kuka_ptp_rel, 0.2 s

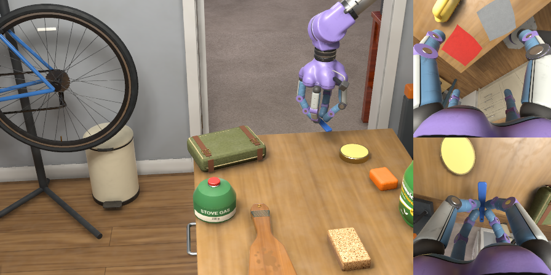R joints -43 132 86 150 -58 44, 552 -582 91, 1 0 -100, 84 -54 1, 18, tips 0 -19 177, 19 3 177, 3 18 176, -19 -4 177. L joints -4 134 120 -74 78 -89, 444 406 285, 0 0 -100, 0 -100 0, 195, tips 0 110 179, 110 0 179, 0 -110 179, -110 0 179. Camera 1023 828 885, -8 -86 -51, -99 12 -3

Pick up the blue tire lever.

R: PTP_REL {A1 0.92, A2 -0.37, A3 0.39, A4 -0.44, A5 -0.74, A6 0.61}
R: GRIP(2.0)
R: SET_thumb({thumb_x 0.0, thumb_y 1.6, thumb_z -0.8})
R: SET_index({index_x -2.4, index_y -0.1, index_z -1.2})
R: SET_middle({middle_x -0.4, middle_y -2.4, middle_z -1.3})
R: SET_ring({ring_x 2.6, ring_y 0.1, ring_z -0.9})
L: PTP_REL {A1 0.07, A2 -0.07, A3 0.05, A4 -0.09, A5 0.06, A6 0.03}
